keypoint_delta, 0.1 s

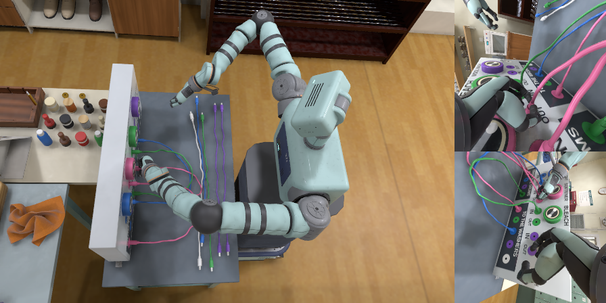R -68 1160 773, -47 82 34, -59 0 -81, 14, tips 14 21 91, 14 59 91, 5 36 62. L -188 1217 484, -57 82 -2, 4 0 -100, 0, tips 16 -28 90, 17 -46 91, 5 -37 57. Base. Camera 1382, 11 90 43, 99 -12 0

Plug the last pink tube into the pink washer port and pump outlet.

R498501500501500499501500500t500500500i500500500m500500500 L489502497499500499499500499t500491496i501509495m500500499
